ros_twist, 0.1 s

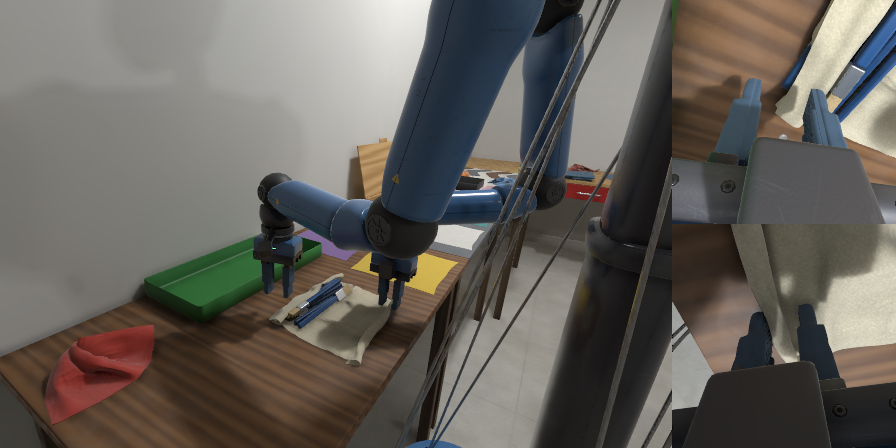R 270 -61 27, 1 -1 -100, 100 1 1, 24. L 471 100 63, 0 0 -100, -96 -26 0, 36. Base. Camera -2 626 456, 50 -80 -32, -84 -54 4

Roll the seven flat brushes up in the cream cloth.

right_twist: {linear: {x: -0.004, y: -0.007, z: 0.068}, angular: {x: 0.00, y: 0.00, z: 0.00}}
right_gripper: {position: 0.028}
left_twist: {linear: {x: 0.002, y: -0.006, z: -0.010}, angular: {x: 0.02, y: -0.01, z: 0.65}}
left_gripper: {position: 0.032}
cmd_vel: {linear: {x: 0.000, y: 0.000}, angular: {z: 0.00}}
